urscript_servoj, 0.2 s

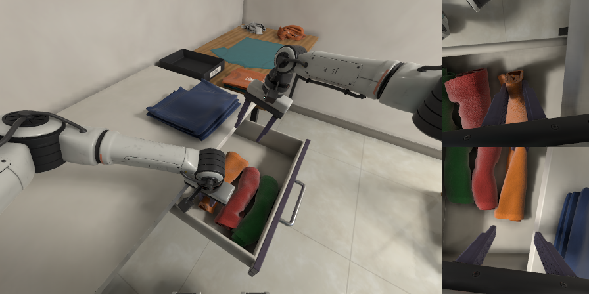R joints 90 21 -100 59 -72 71 65, 604 -98 853, 3 28 -96, 51 82 26, 79. L joints 78 15 -108 101 -115 78 64, 407 44 723, 16 9 -98, 46 87 15, 27. Torso joints 318. Base. Head 0 49. Camera 148 0 1284, 66 0 -75, 0 -100 0
servoj([1.5790, 0.3714, -1.7432, 1.0258, -1.2541, 1.2343, 1.1372]) # right
rq_move(97) # right
servoj([1.3639, 0.2685, -1.8790, 1.7610, -2.0109, 1.3542, 1.1171]) # left
rq_move(201) # left
set_torso([0.318])
set_base([0.000, 0.000, 0.0000])
set_head([-0.0017, 0.8487])

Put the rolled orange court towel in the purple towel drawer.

servoj([1.3655, 0.2930, -1.8904, 1.8130, -2.0283, 1.3537, 1.1221]) # left
rq_move(202) # left
